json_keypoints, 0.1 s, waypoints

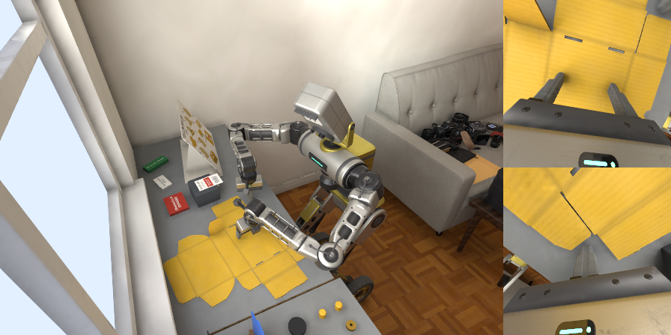R 359 -153 13, 1 -8 -100, 93 -37 3, 0. L 455 16 17, 2 -37 -93, -100 -6 0, 82. Base. Camera 763 790 1000, -32 -71 -62, -88 47 -8
{"right": {"points": [358.7, -143.8, 132.5, 350.2, -149.2, 12.6, 368.7, -156.6, 13.2]}, "left": {"points": [452.1, 61.0, 128.7, 403.9, 13.3, 17.4, 505.6, 18.9, 17.5]}, "base": [0.0, 0.0, 0.000]}

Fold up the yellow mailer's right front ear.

{"right": {"points": [359.3, -136.5, 129.6, 350.4, -141.1, 9.6, 368.9, -148.7, 10.2]}, "left": {"points": [451.6, 57.8, 115.0, 403.2, 10.3, 3.6, 505.0, 15.7, 3.8]}, "base": [0.0, 0.3, 0.001]}
